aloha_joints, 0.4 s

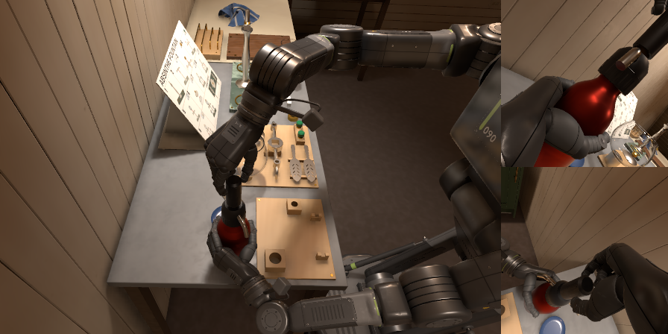R joints 85 14 -71 72 68 -70 18, 582 21 296, -1 -2 -100, 78 62 -2, 21, tips 15 21 124, 15 71 125, 7 43 69, -10 41 60, -22 40 54. L joints 37 -3 2 35 106 -62 -36, 581 -2 114, -9 -100 -1, -97 9 -22, 53, tips 31 -11 122, 22 -85 124, 4 -75 128, -12 -78 122, -27 -89 109. Torso joints 372. Base. Camera 590 401 762, -7 -67 -74, -100 5 4
[0.638, -0.044, 0.028, 0.612, 1.844, -1.091, -0.630, 0.56, 0.031, -0.011, 0.122, 0.022, -0.085, 0.124, 0.004, -0.075, 0.128, -0.012, -0.078, 0.122, -0.027, -0.089, 0.109, 1.478, 0.246, -1.247, 1.264, 1.193, -1.230, 0.313, 0.22, 0.015, 0.021, 0.124, 0.015, 0.071, 0.125, 0.007, 0.043, 0.069, -0.010, 0.041, 0.060, -0.022, 0.040, 0.054, 0.372, 0.000, 0.000, 0.000]

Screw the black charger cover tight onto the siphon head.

[0.643, -0.043, 0.038, 0.562, 1.850, -1.100, -0.653, 0.41, 0.021, -0.058, 0.109, 0.021, -0.060, 0.122, 0.005, -0.050, 0.120, -0.012, -0.073, 0.121, -0.027, -0.088, 0.110, 1.483, 0.117, -1.116, 0.819, 1.650, -1.373, -0.780, 0.22, 0.014, 0.021, 0.124, 0.015, 0.072, 0.125, 0.006, 0.043, 0.074, -0.010, 0.040, 0.065, -0.022, 0.040, 0.058, 0.371, 0.000, 0.000, 0.000]
